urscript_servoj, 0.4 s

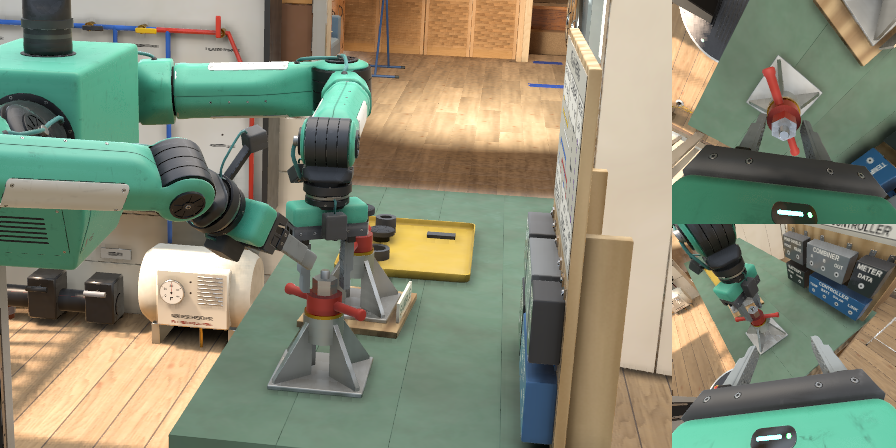R joints 34 105 -35 134 -50 33 -39, 446 -310 1134, 47 67 -58, 82 -57 0, 78. L joints 93 8 -93 99 -87 88 -155, 484 -86 1019, 0 1 -100, 91 41 0, 51. Torso joints 663. Camera 616 -1631 1559, -7 96 -28, 100 9 3
servoj([0.5932, 1.8274, -0.6059, 2.3364, -0.8690, 0.5719, -0.6838]) # right
rq_move(74) # right
servoj([1.6266, 0.1387, -1.6147, 1.7341, -1.5258, 1.5313, -2.6994]) # left
rq_move(138) # left
set_torso([0.663])

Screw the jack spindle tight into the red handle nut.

servoj([0.5938, 1.8274, -0.6070, 2.3361, -0.8681, 0.5719, -0.6851]) # right
servoj([1.6306, 0.1358, -1.6141, 1.7339, -1.5261, 1.5352, -2.7149]) # left
